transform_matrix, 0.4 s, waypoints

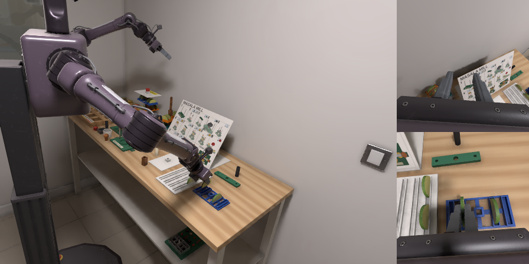R 582 -259 73, 59 16 -79, 26 -97 0, 6. L 619 365 526, 75 -23 -62, -30 -96 0, 37. Base. Camera 49 -1041 721, 47 79 -40, 88 -47 10
right matrix: 0.761 0.261 0.593 0.582 0.204 -0.965 0.163 -0.259 0.615 -0.003 -0.788 0.073; gripper: 0.006
left matrix: 0.591 -0.296 0.750 0.619 -0.181 -0.955 -0.234 0.365 0.786 0.003 -0.618 0.526; gripper: 0.037
base: 0.000 0.000 0.000

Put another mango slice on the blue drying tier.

right matrix: 0.762 0.262 0.593 0.582 0.210 -0.965 0.157 -0.258 0.613 0.005 -0.790 0.042
left matrix: 0.596 -0.285 0.750 0.619 -0.176 -0.958 -0.225 0.365 0.783 0.002 -0.622 0.526
